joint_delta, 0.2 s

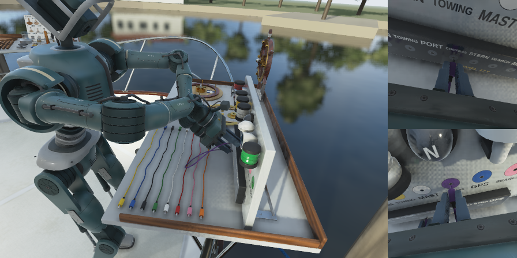R joints 99 23 -108 96 40 -66 -88, 624 -67 1053, 81 -1 -59, -1 -100 0, 13. L joints 93 13 -122 91 30 -61 -71, 607 37 943, 81 -1 -59, -1 -100 0, 13. Torso joints 439. Base. Camera 516 -734 1494, -6 85 -52, 99 10 6

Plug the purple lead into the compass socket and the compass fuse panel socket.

R495492500469503518486487 L500490492470508523495487 T502 B500500500
